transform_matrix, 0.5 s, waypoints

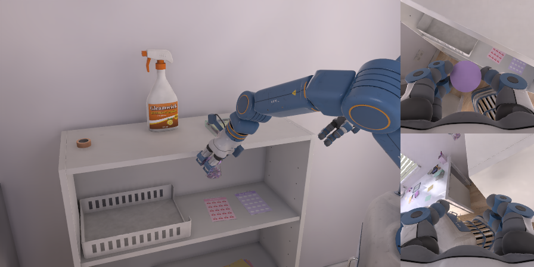R 311 -210 1043, 44 76 -47, 52 -65 -56, 57, tips 0 -40 116, 15 39 118, -15 39 118. L 585 145 1049, 55 -14 -82, -25 -97 0, 40, tips 0 31 116, 15 -31 117, -15 -31 117. Camera 223 965 1482, 41 -83 -37, -90 -44 0
right matrix: 0.733 0.521 0.437 0.311 0.003 -0.645 0.764 -0.210 0.680 -0.559 -0.475 1.043; gripper: 0.057; thumb: 0.000 -0.040 0.116; index: 0.015 0.039 0.118; middle: -0.015 0.039 0.118
left matrix: 0.798 -0.253 0.548 0.585 -0.208 -0.967 -0.144 0.145 0.566 0.001 -0.824 1.049; gripper: 0.040; thumb: 0.000 0.031 0.116; index: 0.015 -0.031 0.117; middle: -0.015 -0.031 0.117

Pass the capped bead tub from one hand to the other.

right matrix: 0.733 0.521 0.437 0.311 0.004 -0.645 0.764 -0.209 0.680 -0.559 -0.475 0.998
left matrix: 0.798 -0.253 0.547 0.585 -0.208 -0.968 -0.144 0.145 0.566 0.001 -0.825 1.005; gripper: 0.025; thumb: 0.000 0.027 0.114; index: 0.015 -0.028 0.116; middle: -0.014 -0.026 0.116
